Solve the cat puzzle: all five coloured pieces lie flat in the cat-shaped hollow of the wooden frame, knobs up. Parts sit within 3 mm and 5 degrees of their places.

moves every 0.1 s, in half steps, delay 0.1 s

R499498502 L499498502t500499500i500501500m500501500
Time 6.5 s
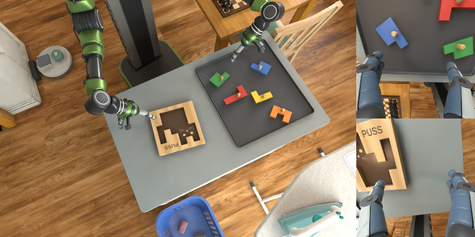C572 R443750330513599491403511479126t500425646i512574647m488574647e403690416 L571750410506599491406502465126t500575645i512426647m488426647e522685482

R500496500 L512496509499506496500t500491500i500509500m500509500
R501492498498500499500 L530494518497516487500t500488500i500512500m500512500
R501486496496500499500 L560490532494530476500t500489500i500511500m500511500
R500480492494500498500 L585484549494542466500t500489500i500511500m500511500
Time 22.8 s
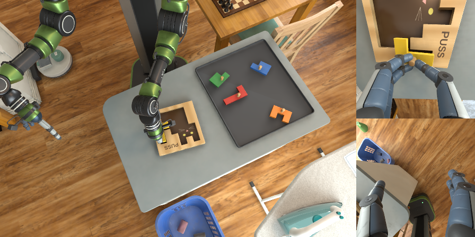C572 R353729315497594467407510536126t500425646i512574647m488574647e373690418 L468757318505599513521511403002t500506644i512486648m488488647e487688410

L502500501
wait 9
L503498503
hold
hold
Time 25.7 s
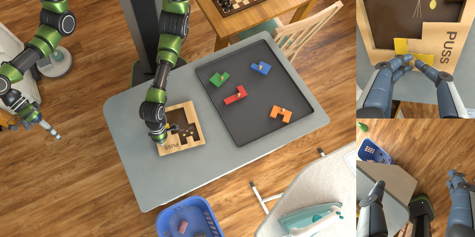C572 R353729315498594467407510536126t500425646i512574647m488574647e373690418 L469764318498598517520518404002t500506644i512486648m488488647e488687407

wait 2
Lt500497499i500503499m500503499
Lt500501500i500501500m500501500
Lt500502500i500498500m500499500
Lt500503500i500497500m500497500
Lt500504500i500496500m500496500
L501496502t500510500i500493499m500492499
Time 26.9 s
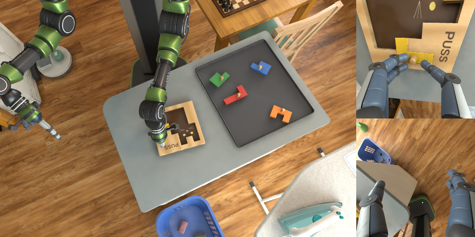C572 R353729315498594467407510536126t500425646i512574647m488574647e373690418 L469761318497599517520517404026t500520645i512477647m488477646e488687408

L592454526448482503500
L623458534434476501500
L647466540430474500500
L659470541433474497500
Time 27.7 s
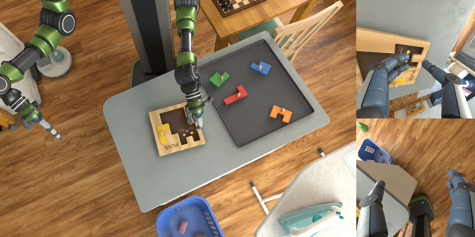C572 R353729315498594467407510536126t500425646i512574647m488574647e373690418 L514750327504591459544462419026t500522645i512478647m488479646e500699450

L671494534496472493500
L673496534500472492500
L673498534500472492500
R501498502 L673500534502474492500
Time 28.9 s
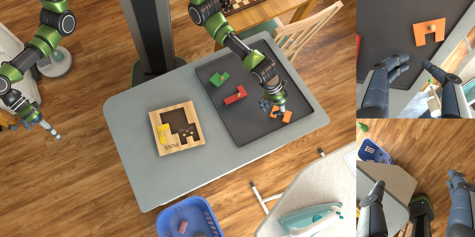C572 R353729315497594467407510536126t500425646i512574647m488574647e373690418 L597754342507599491576489436026t500522645i512478647m488479646e523692424

L596516519527488523500
L568514516518490517500
L542510513
L525506508505496503500
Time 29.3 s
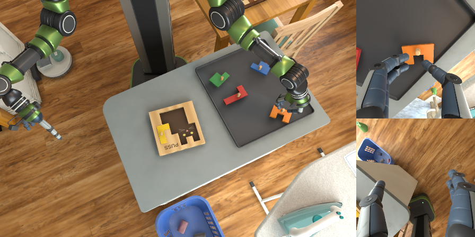C572 R353729315497594467407510536126t500425646i512574647m488574647e373690418 L610758345495600504580507441026t500522645i512478647m488479646e539681413

L513504505
L505500503500498500500
hold
hold
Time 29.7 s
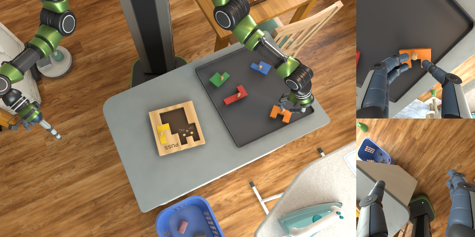C572 R353729315497594467407510536126t500425646i512574647m488574647e373690418 L612758346494600505581507442026t500522645i512478647m488479646e541679412

hold
L498498501
hold
L496498501
L496498501
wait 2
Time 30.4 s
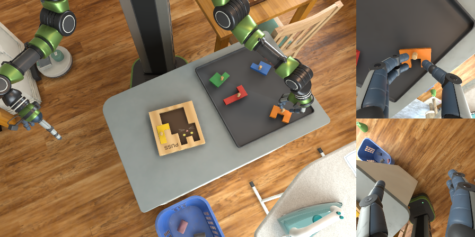C572 R353729315497594467407510536126t500425646i512574647m488574647e373690418 L612758345494600504581507442026t500522645i512478647m488479646e541680412

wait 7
L499496504
hold
hold
hold
L498514501
L496528501
L496538501
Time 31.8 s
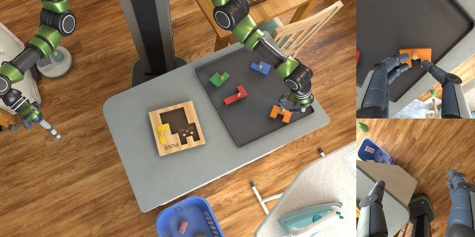C572 R353729315497594467407510536126t500425646i512574647m488574647e373690418 L612759345494600504581507442026t500522645i512478647m488479646e541679412

L498538501
L498530501
L498520501
hold
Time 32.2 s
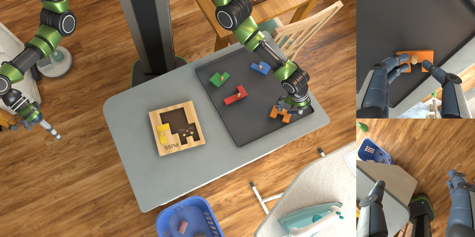C572 R353729315497594467407510536126t500425646i512574647m488574647e373690418 L611765345494600505581508442026t500522645i512478647m488479646e542678410

hold
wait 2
L499498504t500498501i500502501m500502501
hold
Lt500497501i500502501m500502501
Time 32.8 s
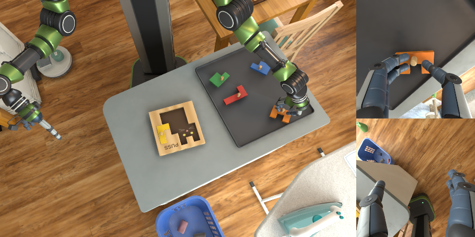C572 R353729315497594467407510536126t500425646i512574647m488574647e373690418 L611766345494600504581507442026t500521645i512478647m488479647e543677409

Lt500496500i500503500m500502500
Lt500495500i500503500m500502501
Lt500495499i500504500m500503500
Lt500495499i500504500m500503500
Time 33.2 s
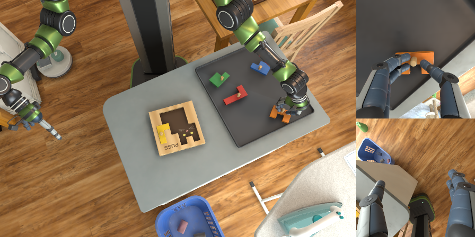C572 R353729315497594467407510536126t500425646i512574647m488574647e373690418 L611766345494600504581507442017t500516646i512482648m488481648e543677409

Lt500495499i500504500m500504500
Lt500495499i500504499m500504500
Lt500495499i500505499m500504499
Lt500495499i500505499m500505499
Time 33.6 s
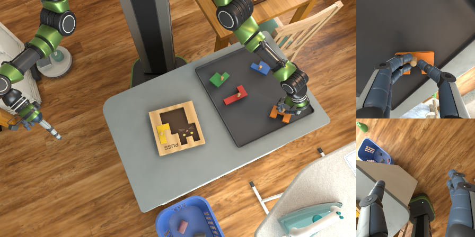C572 R353729315497594467407510536126t500425646i512574647m488574647e373690418 L611766345494600504581507442008t500511645i512486648m488485648e543677409

Lt500495499
Lt500494498i500505498m500504499
Lt500494498i500506498m500505499
L498492501t500493497m500505498
L498480501t500493497m500506498
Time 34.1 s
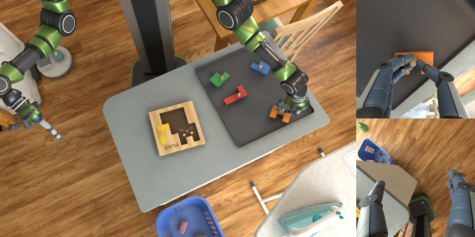C572 R353729315497594467407510536126t500425646i512574647m488574647e373690418 L611766345494600504581507442003t500508645i512488647m488488648e543677409

L498464501
L497448503
L497442503
L497448503
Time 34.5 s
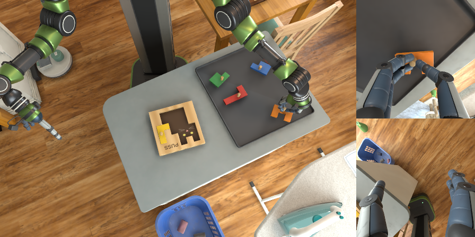C572 R353729315497594467407510536126t500425646i512574647m488574647e373690418 L611760345494600504581507442002t500508645i512488647m488488647e540680412

L499460502
L499476502
hold
hold
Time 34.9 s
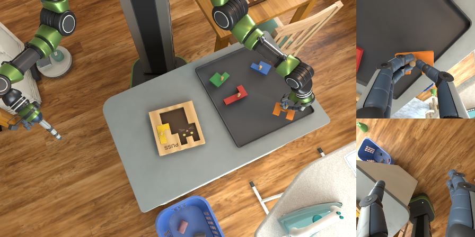C572 R353729315497594467407510536126t500425646i512574647m488574647e373690418 L611755345494600504581507442002t500508645i512489647m488488647e540681413

hold
L476488498495498497500
L450480493490494491500
L412472488478490480500
L384468485464484470500
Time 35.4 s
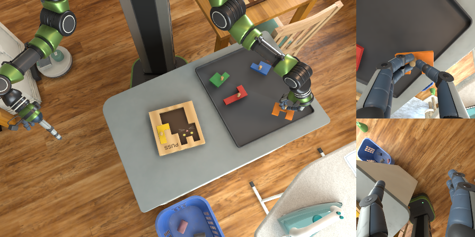C572 R353729315497594467407510536126t500425646i512574647m488574647e373690418 L607753344497600501582503443002t500508645i512489647m488488647e532686417

L359468480451480467500
L343470478444478467500
L335474476446478478500
L330478471451478489500
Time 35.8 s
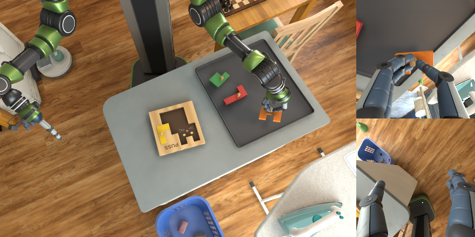C572 R353729315497594467407510536126t500425646i512574647m488574647e373690418 L585749340516596477586475456002t500507645i512489647m488488647e510697435

L327484468462476505500
L323488465473476516500
L322492462483476525500
L322496462488476530500
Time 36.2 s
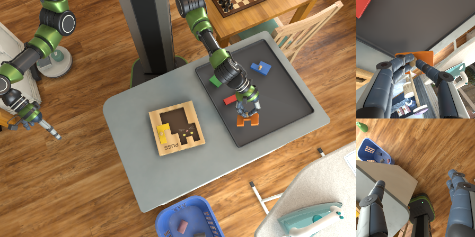C572 R353729315497594467407510536126t500425646i512574647m488574647e373690418 L557746334519590460591469474002t500507645i512489647m488488647e502698443

L319502464498474532500
L322506462509474535500
L324514461530472537500
L333520459550472538500
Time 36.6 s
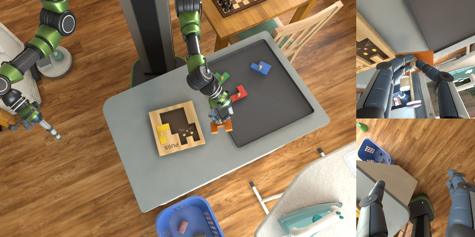C572 R353729315497594467407510536126t500425646i512574647m488574647e373690418 L528746327510592461598485488002t500507645i512489647m488488647e500697435

L353526462562474532500
L380530469562478524500
L418538483545484516500
L454542494529490509500
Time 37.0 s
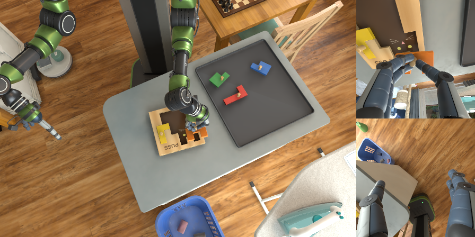C572 R353729315497594467407510536126t500425646i512574647m488574647e373690418 L504752321497600491600503501002t500507645i512489647m488488647e496689410

L481538501
L495530503
L499516502
L501508502500500500500
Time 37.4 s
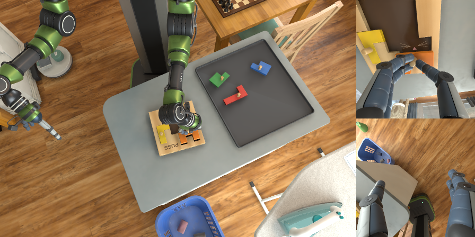C572 R353729315497594467407510536126t500425646i512574647m488574647e373690419 L500758321495600500600505505002t500507645i512489647m488488647e495687405

hold
hold
hold
hold
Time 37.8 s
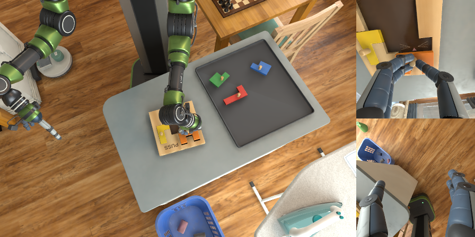C572 R353729315497594467407510536126t500425646i512574647m488574647e373690418 L500759321495600500600505505002t500507645i512489647m488488647e495686405

hold
hold
L503500503
hold
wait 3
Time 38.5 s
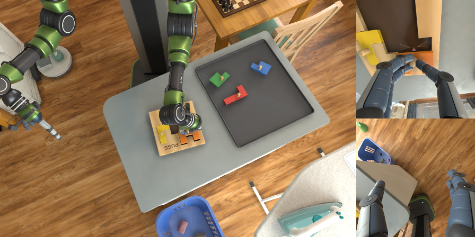C572 R353729315497594467407510536126t500425646i512574647m488574647e373690418 L501759321495600500600505505002t500507645i512489647m488488647e495686405

hold
hold
L501498502
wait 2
L502502501498500501500
L502506501
L502510501498502501500
L501510502
L499506502
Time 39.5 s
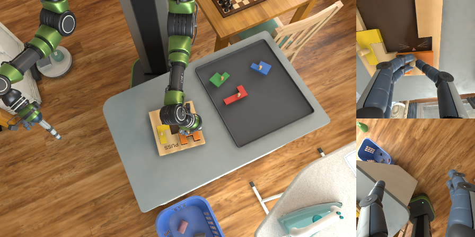C572 R353729315497594467407510536126t500425646i512574647m488574647e373690418 L501760321494600499600506505002t500507645i512489647m488488647e495687405

L499502502499500502500
L499502502499500504500
L501504502498500508500
L503506503497500510500
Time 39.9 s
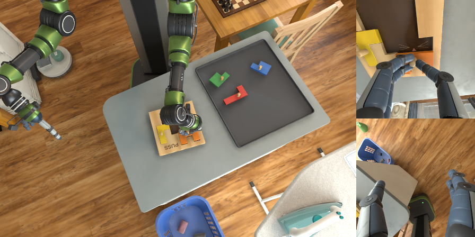C572 R353729315497594467407510536126t500425646i512574647m488574647e373690418 L500761321493600499600507504002t500507645i512489647m488488647e495687406

L505510503497500510500
L506512502
L504514501
L504510499
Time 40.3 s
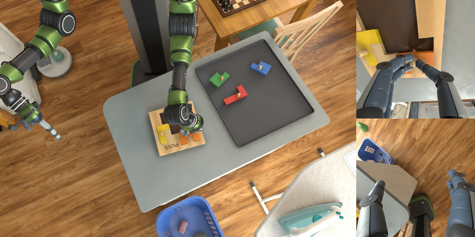C572 R353729315497594467407510536126t500425646i512574647m488574647e373690418 L501763321488599498599512504002t500507645i512489647m488488647e496687406

hold
L501500502
hold
hold
hold
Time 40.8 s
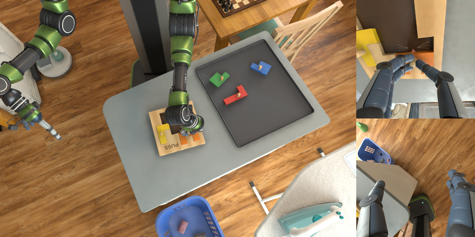C572 R353729315497594467407510536126t500425646i512574647m488574647e373690418 L501764320488599497599512504003t500508645i512488648m488487648e496687406

Lt500498499i500504499m500504499
Lt500499500i500501500m500501500
Lt500501500i500499500m500499500
Lt500502500i500498500m500498500
Lt500503500i500496500m500496500
L501498502t500504500i500495500m500495500
L499482502t500511500i500489499m500490499
L503464505498498499500t500511500i500493499m500493499
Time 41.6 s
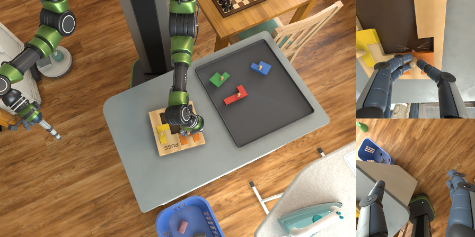C572 R353729315497594467407510536126t500425646i512574647m488574647e373690418 L501764320488599497599512504014t500513645i512483647m488482648e496687406

L519452521488488497500i500496499m500496499
L542446544475478492500t500504501
L572450574460464488500m500501500
L596456599452456486500
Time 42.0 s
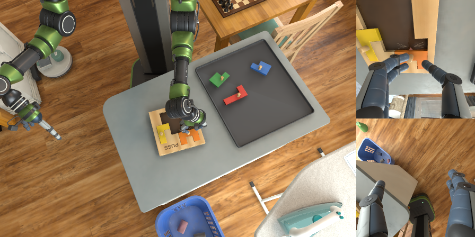C572 R353729315498594467407510536126t500425646i512574647m488574647e373690418 L505757324491599489599510510026t500522645i512479646m488478647e497690412

L615466616453452484500
L623474623460450486500
L628480622476450490500
L630486622487450495500
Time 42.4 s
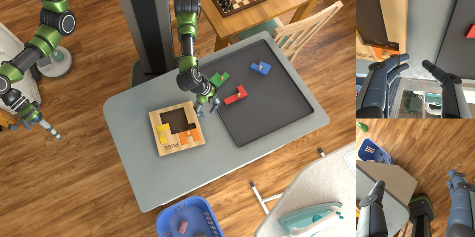C572 R353729315498594467407510536126t500425646i512574647m488574647e373690418 L526751344508593463592507537026t500522646i512479646m488479647e500699444

L630492620497452497500
L631496623501452498500
L631500625504452499500
L631502625506452502500
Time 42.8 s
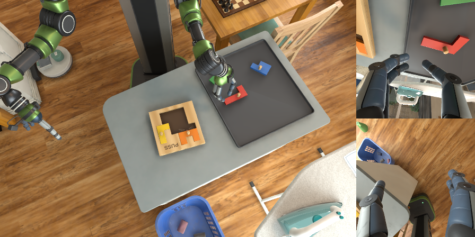C572 R353729315498594467407510536126t500425646i512574647m488574647e373690418 L544750361517592465581508558026t500522646i512479646m488479647e499699453

L631506623509452504500
L631510623513454512500
L632514621521454522500
L631518616525456531500
